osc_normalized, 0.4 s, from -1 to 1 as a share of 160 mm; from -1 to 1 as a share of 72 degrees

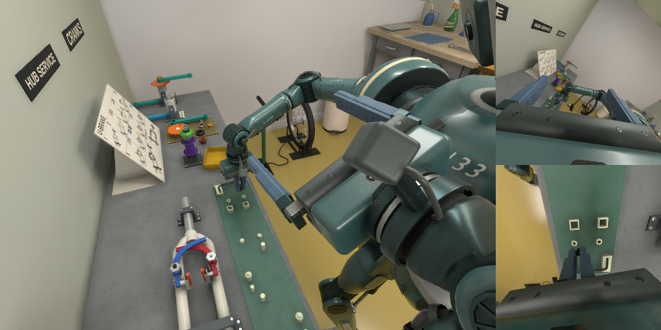R 422 -351 884, 1 -1 -100, 92 38 0, 8. L 338 69 1358, 38 -92 -7, -85 -37 38, 110. Base. Camera 403 309 1518, -1 -77 -63, -100 6 -5

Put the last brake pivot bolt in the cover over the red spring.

[0.150, 0.486, 0.191, 0.001, 0.005, 0.367, 1.00, 0.000, 0.000, 0.000, 0.000, 0.000, 0.000, -1.00, 0.000, 0.000, 0.000]
